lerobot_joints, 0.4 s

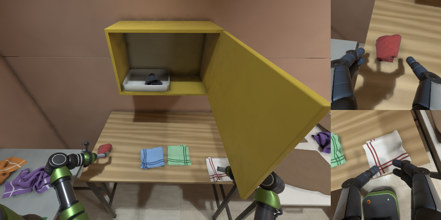R joints 19 -3 121 51 -95 81, 526 -256 868, 53 3 -85, -10 -99 -9, 29, tips 0 -24 145, 12 22 146, -12 22 146. L joints 44 8 101 58 -97 50, 551 470 849, 70 10 -71, 14 -99 0, 93, tips 0 56 145, 12 -54 147, -12 -55 146. Torso joints 558. Base. Head 7 39. Camera 118 12 1575, 77 10 -63, 13 -99 0
{"right_j1.pos": 19.2, "right_j2.pos": -2.9, "right_j3.pos": 121.1, "right_j4.pos": 51.0, "right_j5.pos": -94.6, "right_j6.pos": 81.4, "right_grip.pos": 23, "right_thumb_x.pos": 0.0, "right_thumb_y.pos": -23.7, "right_thumb_z.pos": 145.0, "right_index_x.pos": 11.5, "right_index_y.pos": 22.3, "right_index_z.pos": 146.5, "right_middle_x.pos": -11.5, "right_middle_y.pos": 22.5, "right_middle_z.pos": 146.3, "left_j1.pos": 44.5, "left_j2.pos": 7.8, "left_j3.pos": 100.8, "left_j4.pos": 57.9, "left_j5.pos": -97.0, "left_j6.pos": 50.3, "left_grip.pos": 74, "left_thumb_x.pos": 0.0, "left_thumb_y.pos": 55.7, "left_thumb_z.pos": 145.4, "left_index_x.pos": 11.5, "left_index_y.pos": -54.3, "left_index_z.pos": 146.9, "left_middle_x.pos": -11.5, "left_middle_y.pos": -54.8, "left_middle_z.pos": 146.4, "t1.pos": 558.3, "forward.pos": 0.0, "left.pos": 0.0, "turn_left.pos": 0.0, "pan.pos": 7.3, "tilt.pos": 39.0}

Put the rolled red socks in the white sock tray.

{"right_j1.pos": 19.2, "right_j2.pos": -2.9, "right_j3.pos": 121.1, "right_j4.pos": 51.0, "right_j5.pos": -94.6, "right_j6.pos": 81.4, "right_grip.pos": 23, "right_thumb_x.pos": 0.0, "right_thumb_y.pos": -23.8, "right_thumb_z.pos": 145.0, "right_index_x.pos": 11.5, "right_index_y.pos": 22.4, "right_index_z.pos": 146.4, "right_middle_x.pos": -11.5, "right_middle_y.pos": 22.6, "right_middle_z.pos": 146.2, "left_j1.pos": 42.9, "left_j2.pos": 10.2, "left_j3.pos": 93.8, "left_j4.pos": 57.3, "left_j5.pos": -93.7, "left_j6.pos": 46.9, "left_grip.pos": 74, "left_thumb_x.pos": 0.0, "left_thumb_y.pos": 55.5, "left_thumb_z.pos": 145.3, "left_index_x.pos": 11.5, "left_index_y.pos": -54.6, "left_index_z.pos": 146.8, "left_middle_x.pos": -11.5, "left_middle_y.pos": -54.8, "left_middle_z.pos": 146.4, "t1.pos": 558.3, "forward.pos": 0.2, "left.pos": -0.1, "turn_left.pos": 0.0, "pan.pos": 7.3, "tilt.pos": 39.0}
